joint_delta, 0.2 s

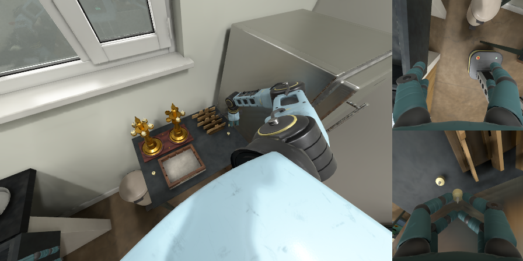R joints 36 72 -75 63 81 -56 36, 335 -602 68, -13 -16 -98, 76 -65 0, 14, tips 19 -15 131, 19 15 131, -19 7 128, -19 -7 128. L joints -26 65 12 121 63 -89 113, 338 392 210, 0 0 -100, 0 -100 0, 112, tips 19 66 131, 19 -66 131, -19 -66 131, -19 66 131. Torso joints 835. Base. Head -43 55. Camera 105 -50 765, 42 -39 -82, -68 -73 0

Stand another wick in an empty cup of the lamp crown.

R543542517613456433516486t500509497i500486495m500497499r500503499 B500500500
